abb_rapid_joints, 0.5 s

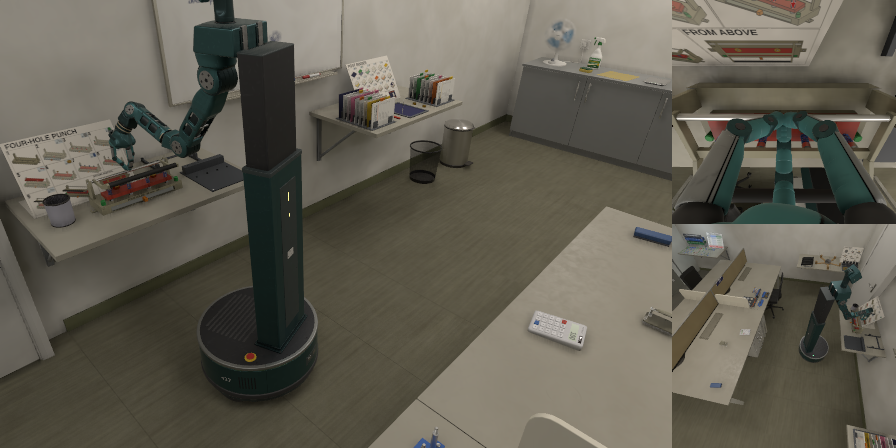R joints 6 30 87 28 -86 140, 580 -5 119, 1 0 -100, -77 -64 0, 0, tips 0 -8 153, 5 3 153, -7 4 153. Torso joints 675. Base. Camera -908 1329 950, 32 -79 -52, -92 -39 2
MoveAbsJ [6.4,29.6,86.8,27.6,-86.3,139.8], vmax, fine, tool0;
g_MoveTo 0.0;
Set_thumb [0.0,-8.2,152.8];
Set_index [5.5,3.1,152.9];
Set_middle [-7.0,4.1,153.4];
Set_torso [674.9];
Set_base [0.0,0.0,0.0];

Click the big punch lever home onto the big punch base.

MoveAbsJ [6.3,29.0,83.2,27.5,-82.8,138.1], vmax, fine, tool0;
g_MoveTo 0.6;
Set_thumb [0.0,-3.4,150.5];
Set_index [-2.3,-1.3,148.7];
Set_middle [1.7,-0.8,148.6];
Set_torso [674.1];
